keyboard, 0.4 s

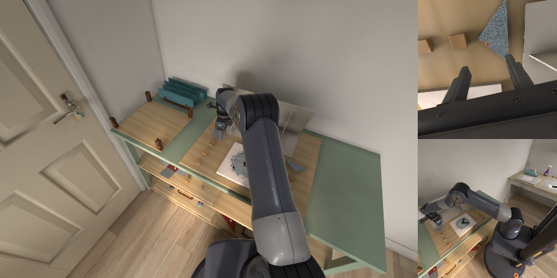R 70 683 637, 0 100 -1, 36 1 93, 56. Base. Head 5 49. Camera 751, 0 75 66, 100 0 0

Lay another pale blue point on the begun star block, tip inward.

> a20 f11 w24 e7
